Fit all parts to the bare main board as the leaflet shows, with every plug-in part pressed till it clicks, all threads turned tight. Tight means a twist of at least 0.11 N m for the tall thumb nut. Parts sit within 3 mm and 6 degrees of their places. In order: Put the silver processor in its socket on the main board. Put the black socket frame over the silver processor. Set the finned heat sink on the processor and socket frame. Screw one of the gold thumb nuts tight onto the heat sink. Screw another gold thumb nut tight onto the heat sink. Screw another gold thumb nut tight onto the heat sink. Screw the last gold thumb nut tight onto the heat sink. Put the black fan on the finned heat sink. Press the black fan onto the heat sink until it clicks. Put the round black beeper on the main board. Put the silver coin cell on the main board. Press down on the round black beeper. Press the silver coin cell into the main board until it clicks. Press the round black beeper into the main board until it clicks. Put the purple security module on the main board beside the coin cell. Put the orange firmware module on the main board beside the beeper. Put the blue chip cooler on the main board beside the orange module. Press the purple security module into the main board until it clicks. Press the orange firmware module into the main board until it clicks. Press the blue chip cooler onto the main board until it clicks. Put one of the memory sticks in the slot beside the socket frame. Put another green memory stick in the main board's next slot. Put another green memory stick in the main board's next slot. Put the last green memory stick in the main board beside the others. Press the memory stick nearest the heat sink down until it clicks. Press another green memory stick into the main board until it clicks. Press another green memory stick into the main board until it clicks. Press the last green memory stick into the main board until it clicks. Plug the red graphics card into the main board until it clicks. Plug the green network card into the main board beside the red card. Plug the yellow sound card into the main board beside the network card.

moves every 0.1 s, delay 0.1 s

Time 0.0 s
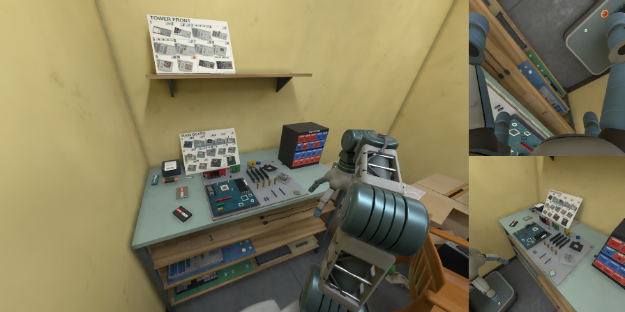C530 R595614359500600500413500451160t500407658i593500658m500593658r407500658e562558296

hold
B500500497
B500500490
B500500479
B500500468
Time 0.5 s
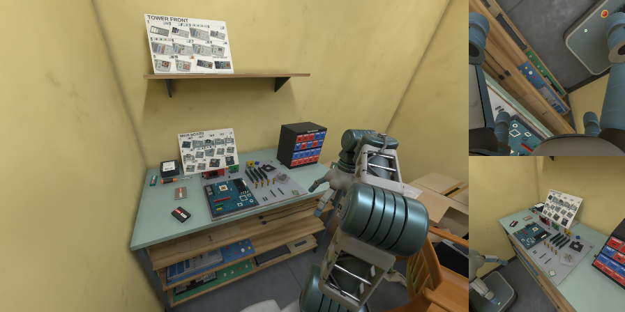C530 R595614359500600500413500451160t500407658i593500658m500593658r407500658e562558296

R501500499 B500500459
B500500451
B500500443
B500500436
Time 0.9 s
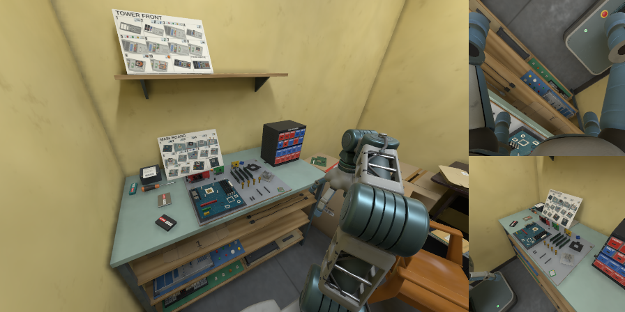C530 R595614358500600500413500451160t500407658i593500658m500593658r407500658e562558296

B500500431
B500500426
B500500423
R501500500 B500500421
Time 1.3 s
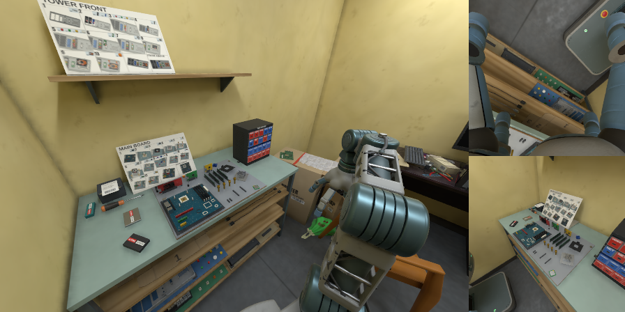C530 R595614358500600500413500451160t500407658i593500658m500593658r407500658e562558296

B500500420
B500500420
B500500423
B500500427
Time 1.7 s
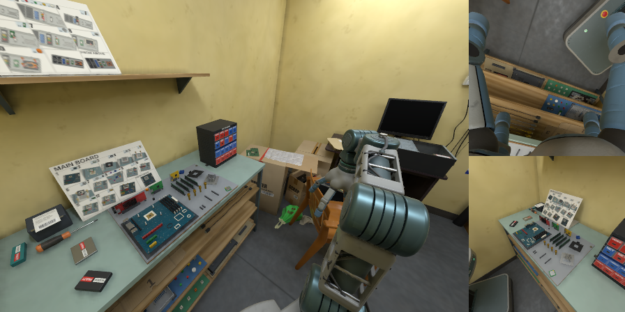C530 R596614358500600500413500451160t500407658i593500658m500593658r407500658e563558297

B500500432
B500500437
R499499500 B500500444
B500500453
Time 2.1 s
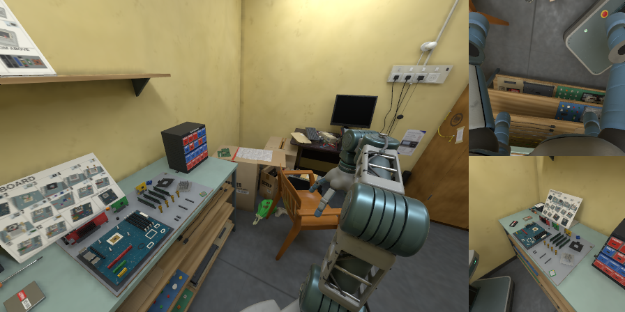C530 R596614358500600500413500451160t500407658i593500658m500593658r407500658e562558296

B500500462
R499500500 B500500471
B500500480
B500500491
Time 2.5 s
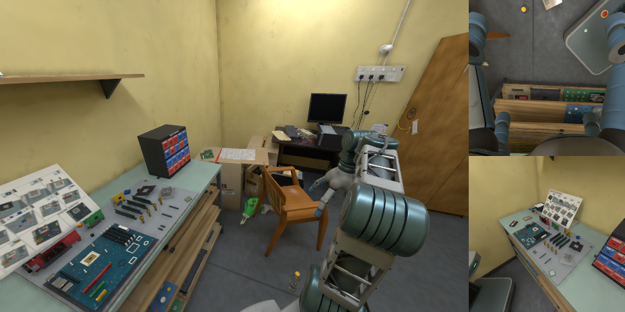C530 R595614358500600500413500451160t500407658i593500658m500593658r407500658e562558296

R499499501 B505500498
B517500501
R499500502 B532500501
B545500501
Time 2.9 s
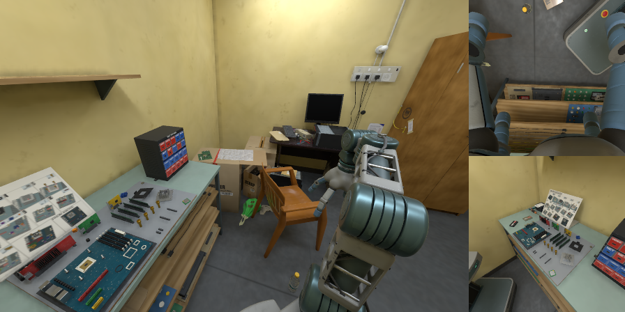C530 R595614359500600500413500451160t500407658i593500658m500593658r407500658e562558297

B553500501
B557500500
B556500500
B550500500
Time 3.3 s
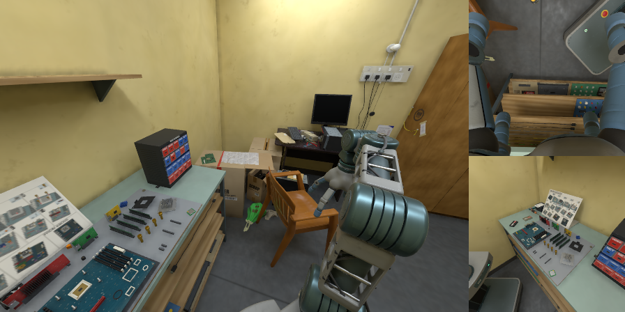C530 R595614359500600500413500451160t500407658i593500658m500593658r407500658e562558296

B540500500
B527500500
B512500500
B504500505
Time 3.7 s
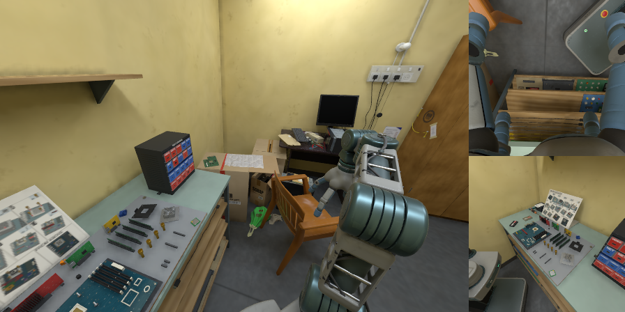C530 R595614358500600500413500451160t500407658i593500658m500593658r407500658e563558295

B504500515
B508500528
R498500502 B512500541
B515501551
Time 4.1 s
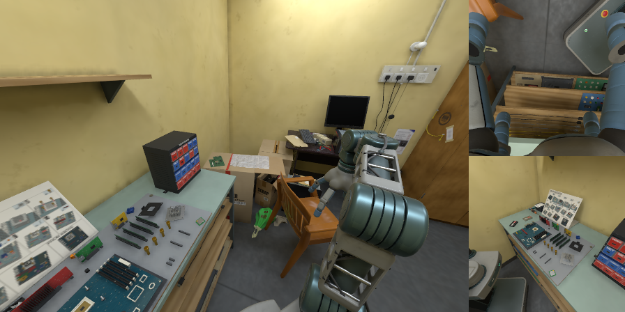C530 R595614359500600500413500451160t500407658i593500658m500593658r407500658e563558295

R499499501 B518501559
B520501565
R499500501 B522502570
R499500500 B523502575
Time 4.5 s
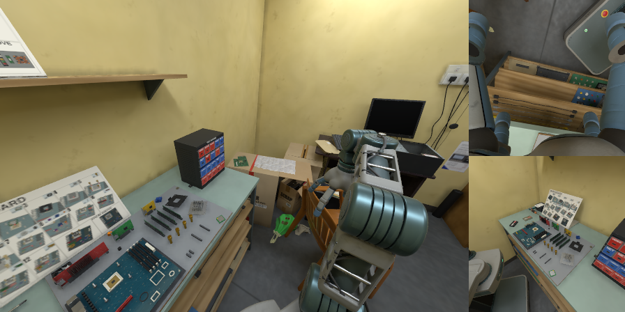C530 R595614359500600500413500451160t500407658i593500658m500593658r407500658e562558297

B524502576
B524502575
B523502574
B521502570
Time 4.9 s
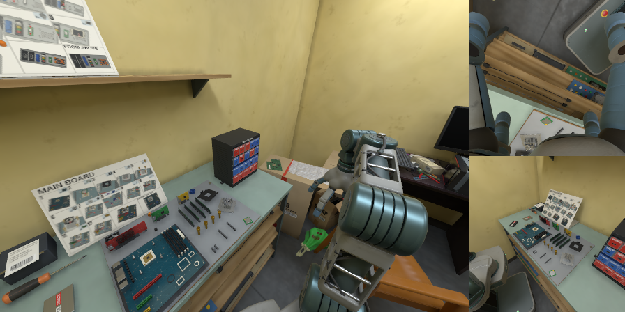C530 R595614359500600500413500451160t500407658i593500658m500593658r407500658e562558297

B520502564
B518501556
B515501547
B512501537
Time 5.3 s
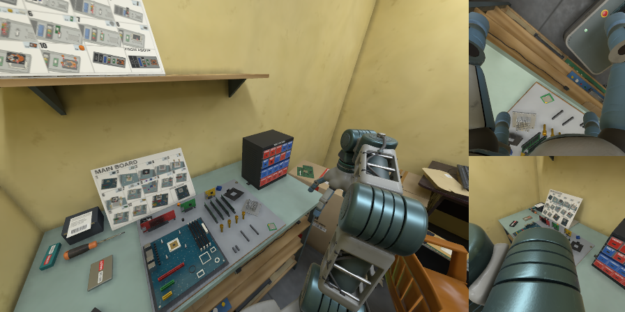C530 R595614359500600500413500451160t500407658i593500658m500593658r407500658e562558296

R501500499 B508501527
R501500499 B505501515
hold
hold
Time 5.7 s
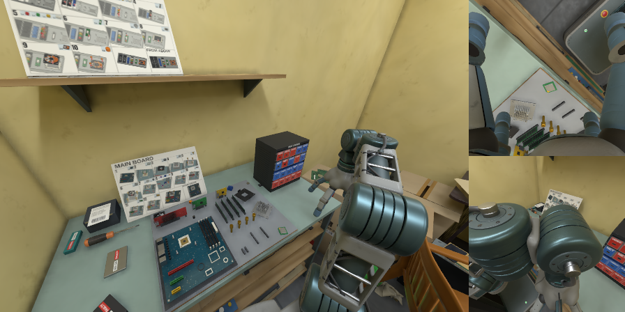C530 R595614359500600500413500451160t500407658i593500658m500593658r407500658e562558297

hold
hold
R500500500
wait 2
B500500500
R500496500e500496500
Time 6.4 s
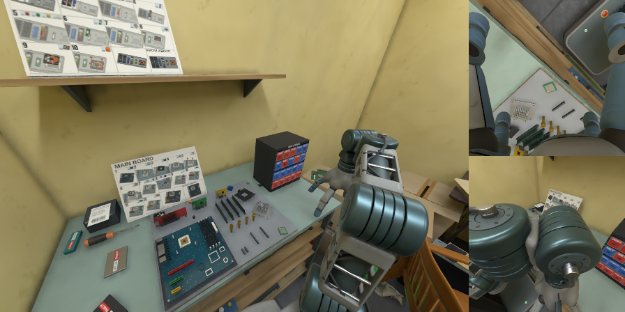C530 R595614359500600500413500451160t500407658i593500658m500593658r407500658e562558297

R500489500e500489500
R500480500e499482500
R500474500e498478501
R499471500e497477501
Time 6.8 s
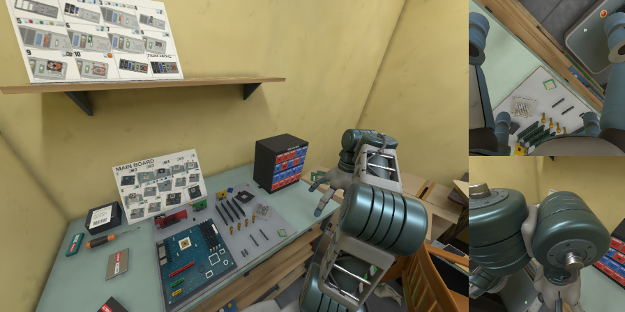C530 R595614359500600500413500451160t500407658i593500658m500593658r407500658e562558297

R500473500e499477500
R499477500e501478500
R500483500e505479501
hold
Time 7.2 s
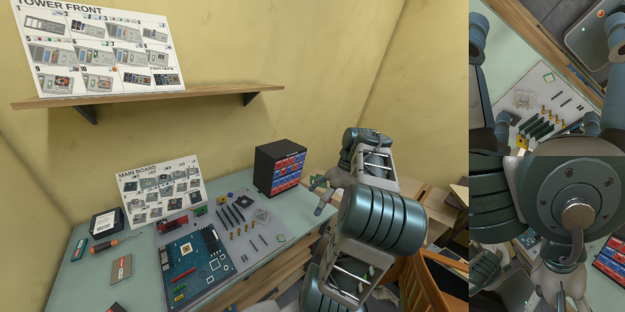C530 R595614359500600500413500451160t500407658i593500658m500593658r407500658e562558296

hold
hold
hold
hold
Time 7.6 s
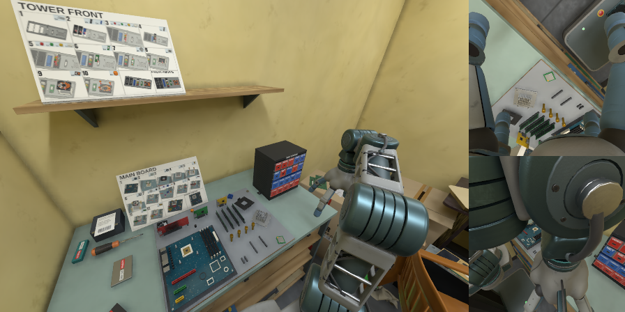C530 R595614359500600500413500451160t500407658i593500658m500593658r407500658e562558297

hold
Ri505500498r495500498
Ri515500493r485500493
Ri525500485r475500485
Ri521500487r479500487
Ri514500490r486500490
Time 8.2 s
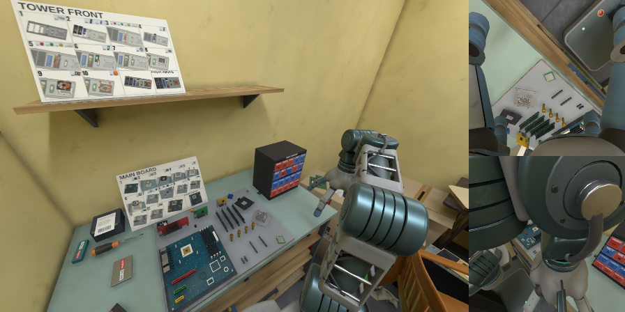C530 R595614359500600500413500451160t500407658i610500649m500593658r390500649e562558297

Ri511500491r489500491
hold
hold
Rt500506500m500500498
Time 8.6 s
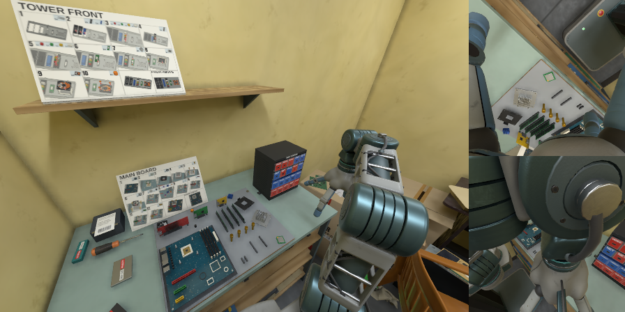C530 R595614359500600500413500451160t500407658i623500639m500593658r377500639e562558297

Rt500520503m500489503
Rt500547506m500474507
Rt500547502m500474506
Rt500542496m500474504
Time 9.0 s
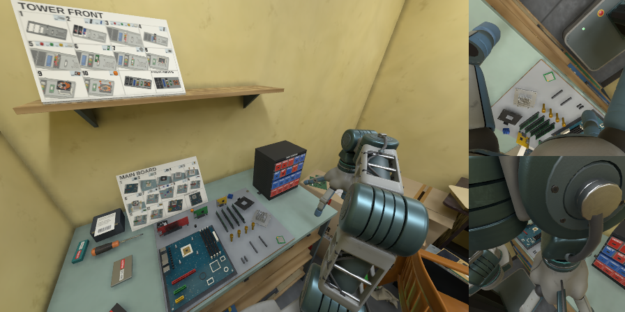C530 R595614359500600500413500451123t500437663i624500638m500579662r376500638e562558297

Rt500523494m500474501
Rm500474500
Rm500478498
Rm500484497
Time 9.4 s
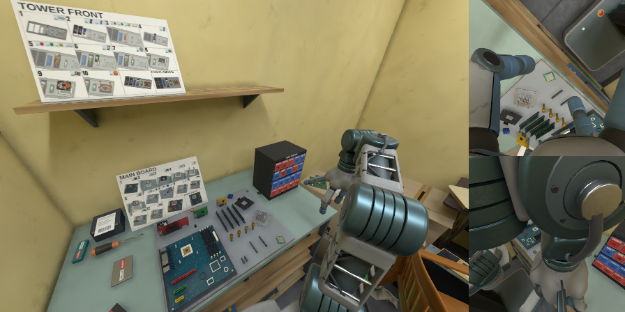C530 R595614359500600500413500451061t500469657i624500638m500549664r376500638e562558297

Rm500489496
Rm500491496
Rm500492496
Rt500494496m500502491
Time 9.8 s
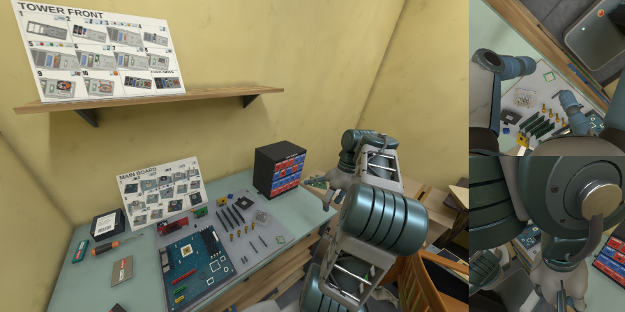C530 R595614359500600500413500451046t500469657i624500638m500535660r376500638e562558297

Rt500496481m500500468
Rt500498472m500501470
Rt500502476m500498477
Rt500502491m500502497
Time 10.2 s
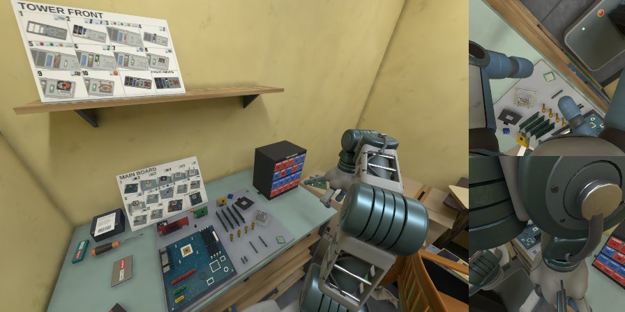C530 R595614359500600500413500451046t500467636i624500638m500533633r376500638e562558297

Rt500502499i497500502m500494495r503500502
Rt500502498i500500499m500497498r500500499
Ri501500500m500498497r499500500
Rm500499499
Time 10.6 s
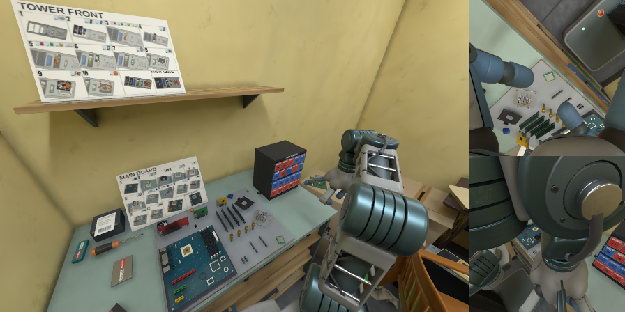C530 R595614359500600500413500451041t500470629i623500639m500529628r377500639e562558297

Rt500501499
hold
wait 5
Rr508500507
Rr519500514
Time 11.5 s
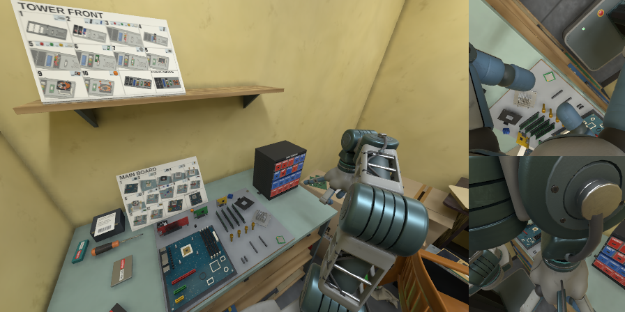C530 R595614359500600500413500451039t500471628i624500638m500529628r376500638e562558297

Rr514500511
Rr523500514
Rr524500512
Rr525500511
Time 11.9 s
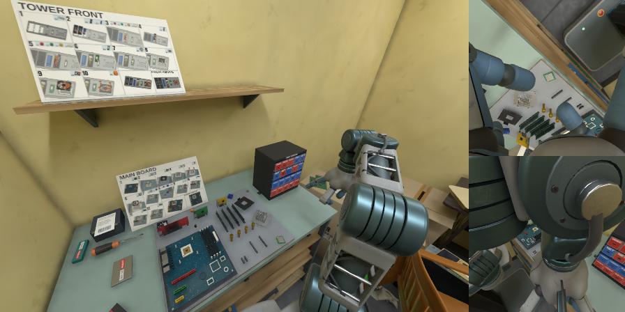C530 R595614359500600500413500451039t500471628i624500638m500529628r396500653e562558297

Rr526500509
Rr526500507
Rr527500505
Rr527500503
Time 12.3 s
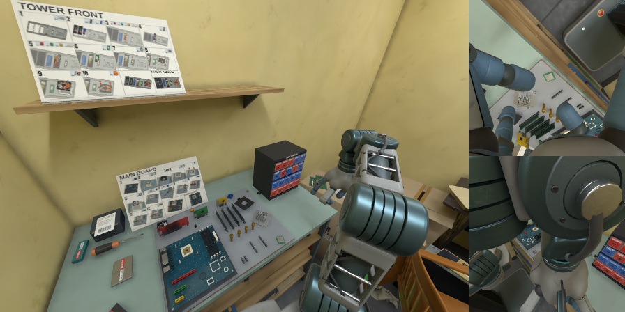C530 R595614359500600500413500451039t500471628i624500638m500529628r426500664e562558297

Rr527500501
Rr527500499
R499501500500501500500r526500497
R494506501500509501500r526500495e507500494
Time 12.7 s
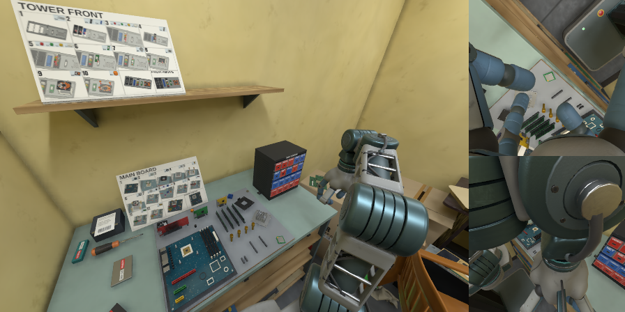C530 R595614359500600500413500451039t500471628i624500638m500529628r458500666e562558296

R488513503501518502500r525500493e508500491
R484518503501524503500r525500491
R481522504500526503500r524500489
R479523505500527503500r523500488
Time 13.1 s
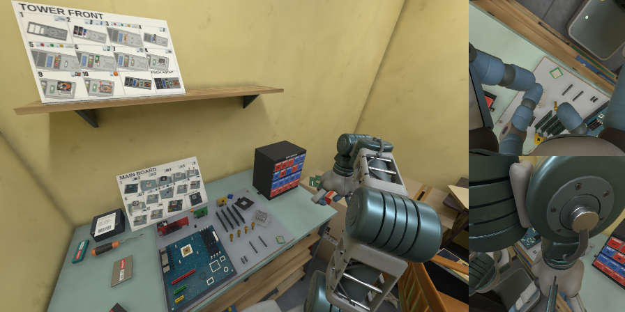C530 R591619360498600501404498472039t500471628i624500638m500529628r483500660e564558294

R480522504500528503500r521500486
R481521503500528504500r520500484
R481521504499527504500r515500486
R481521504499527504500r511500488
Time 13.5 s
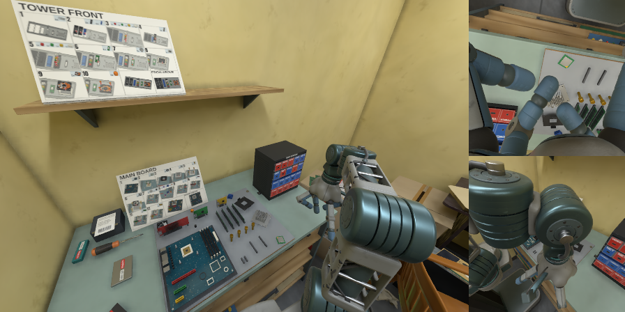C530 R581630362493600503402493517039t500471628i624500638m500529628r512500642e560558294

R481521504499528504500r507500490
R481521504498528504500r505500491
R481521504498528504500r503500492
R481521504498528504500r503500492e499500504
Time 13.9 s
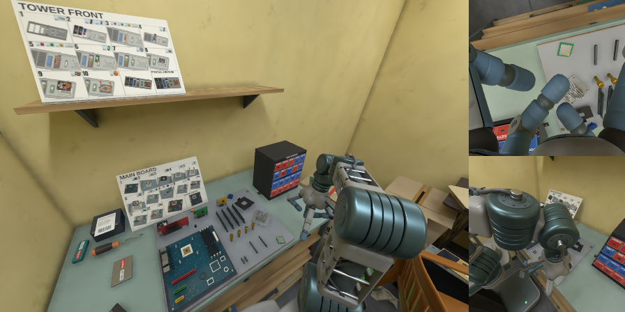C530 R573639364489599504417488555039t500471628i624500638m500529628r521500630e558558296

R480521504498527504500r502500492
R481521504497527505500r502500492
R481522504497527505500r501500492
R481522504497527504500r501500492
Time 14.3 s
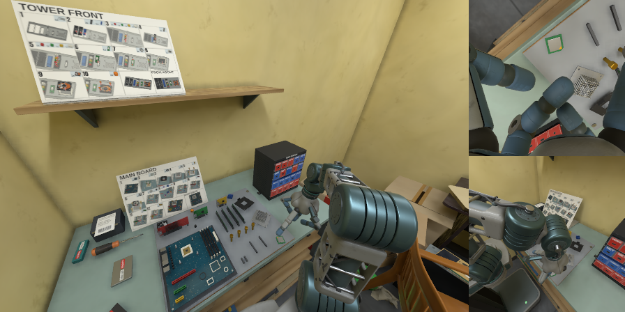C530 R565648365484599506447487584039t500471628i624500638m500529628r523500621e557558298

R482523503497526504500r501500492
R485525503497522504500r501500491
R489526502497517503500r500500491
R492525501498511502500r500500492
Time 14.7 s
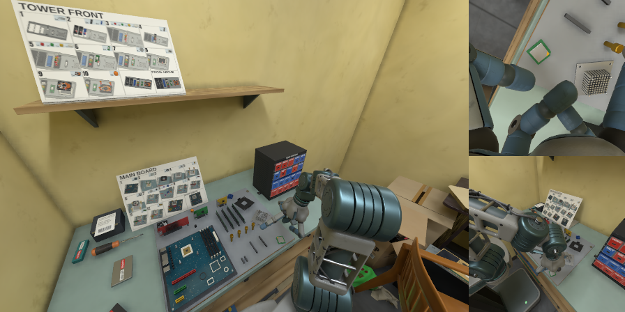C530 R558659367481598507480489597039t500471628i624500638m500529628r525500611e556558304

R495524501500506501500r499500492
R498523500r499500492
R500523500r499500493
R500522500500500500500
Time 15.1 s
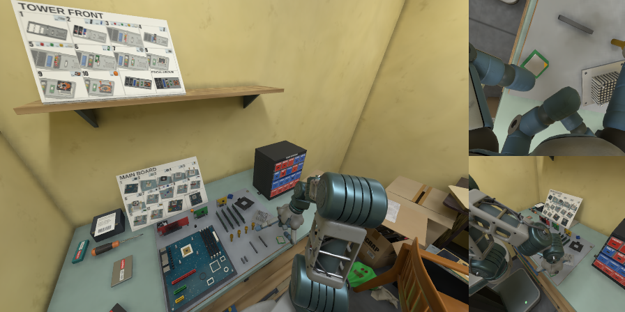C530 R556668367480598507488490599039t500471628i624500638m500529628r524500603e557559308

R500521500
R500519500
R500516500
R500510500
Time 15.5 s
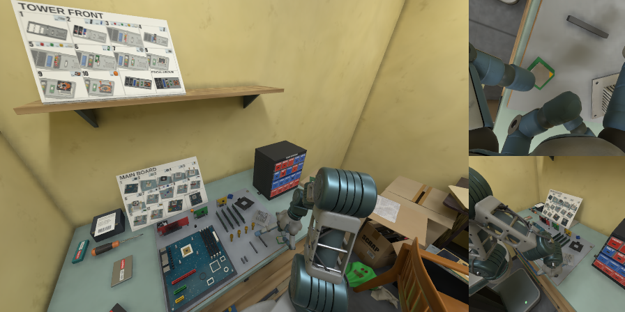C530 R556678367480598507488490599039t500471628i624500638m500529628r523500598e559561317

hold
hold
hold
R500508500
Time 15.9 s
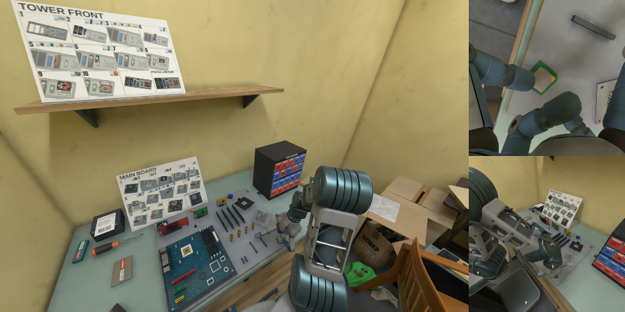C530 R556679367480598507488490599039t500471628i624500638m500529628r523500598e559561318

R500515501
R500516501
R501512501
R500508500
